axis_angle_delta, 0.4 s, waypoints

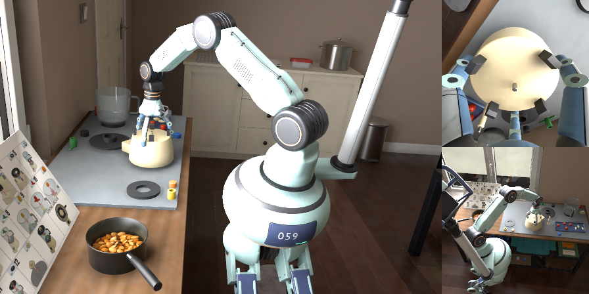R -519 -379 116, 1 -1 -100, 13 -99 1, 139, tips 0 -80 146, 68 38 147, -66 36 148. Base. Camera 912 -442 694, -90 21 -39, 20 98 9

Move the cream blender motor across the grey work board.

position: -0.3 0.6 -0.5; rotation: 0.11 0.33 0.94 1.8; gripper: 12.5; thumb: 0.0 4.2 0.3; index: -6.2 -3.4 -0.6; middle: 5.9 -3.2 -0.7
base: 0.0 0.0 0.0
